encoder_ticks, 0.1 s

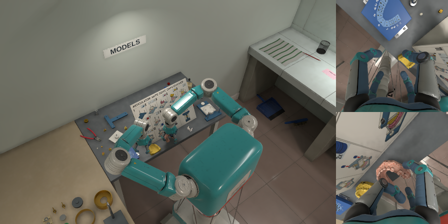R joints 102 29 -87 98 100 -76 -85, 402 -12 49, -1 -1 -100, -99 14 1, 20, tips 0 23 83, 38 0 124, 0 56 123, -37 0 124. L joints 116 61 -104 113 -67 70 58, 417 191 117, -1 0 -100, 99 -14 -1, 61, tips 0 37 124, 37 0 123, 0 -37 123, -38 0 123. Torso joints 374. Base. Camera -296 696 1474, 46 -45 -77, -69 -72 2
3204,2377,1054,3160,3188,1179,1086,20,0,23,83,38,0,124,0,56,123,-37,0,124,3367,2740,866,3335,1287,2846,2712,61,0,37,124,37,0,123,0,-37,123,-38,0,123,374,0,0,2048

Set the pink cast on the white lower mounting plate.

3233,2463,1067,3223,3228,1161,1066,20,0,22,82,29,0,123,0,57,124,-28,0,123,3360,2669,871,3320,1277,2820,2766,62,0,37,123,37,0,123,0,-37,123,-38,0,123,369,0,0,2048
